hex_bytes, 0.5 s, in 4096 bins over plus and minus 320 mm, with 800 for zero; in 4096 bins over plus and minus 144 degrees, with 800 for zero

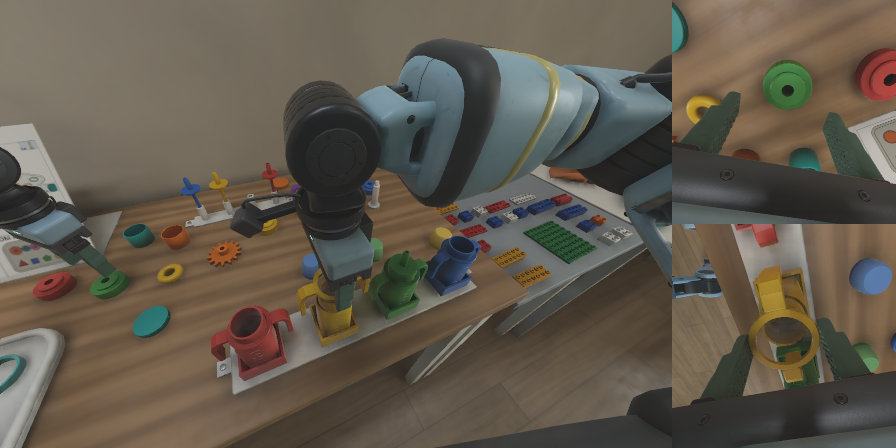R -4 281 180, 1 100 1, -38 -1 93, 61. L -471 346 261, 0 100 1, -95 0 30, 79. Base. Head -7 43. Camera 1286, 0 68 73, 100 0 0

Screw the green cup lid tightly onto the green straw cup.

8037FB8378008008007B080180B84C8028057F547E800800800800800
